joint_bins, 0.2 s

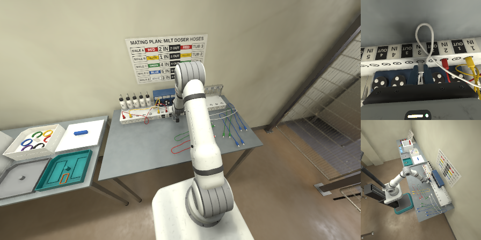R joints 4 45 108 0 -22 0, 733 -47 76, 74 -5 -67, 7 100 0, 14. Torso joints 566. Base. Head -17 47. Camera -1 127 747, 65 -20 -73, -29 -96 0

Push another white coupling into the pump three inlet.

128 131 126 130 129 125 0 128 128 128 128 128 128
